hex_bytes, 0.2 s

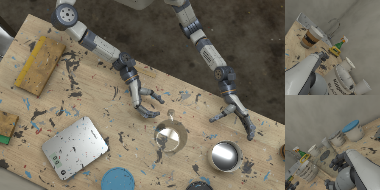R 53 1173 221, 90 24 -37, -38 -1 -92, 31, tips 15 24 124, 21 70 125, 4 70 125, -12 71 122, -27 73 109. L 317 1175 130, -43 9 -90, -90 0 43, 96, tips 15 31 112, 21 -123 112, 4 -124 113, -12 -125 109, -29 -121 88. Camera 1269, -1 97 22, 100 1 0

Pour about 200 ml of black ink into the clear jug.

800800801800800800ACA8008008008008008008008008008008008008008008007F876182D85580C7E0000800800800800800800800800800800800800800800800
